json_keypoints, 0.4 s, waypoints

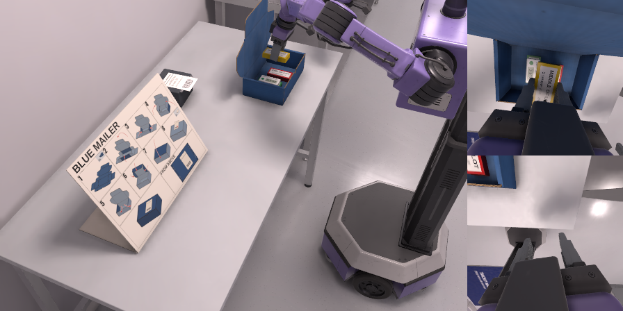R 390 -220 120, 0 0 -100, 21 -98 0, 55. L 564 -27 128, 19 -1 -98, -8 -100 -1, 41. Base. Camera 171 1344 1060, 27 -65 -72, -93 -38 0
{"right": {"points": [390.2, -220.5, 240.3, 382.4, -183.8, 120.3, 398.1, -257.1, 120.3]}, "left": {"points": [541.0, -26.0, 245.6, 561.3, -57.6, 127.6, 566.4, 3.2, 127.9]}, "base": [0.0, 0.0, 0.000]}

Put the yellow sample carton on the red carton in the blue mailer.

{"right": {"points": [390.1, -220.2, 240.0, 382.3, -183.4, 120.0, 398.0, -256.7, 119.9]}, "left": {"points": [544.4, -60.0, 160.7, 567.8, -88.4, 43.2, 569.7, -33.3, 43.2]}}
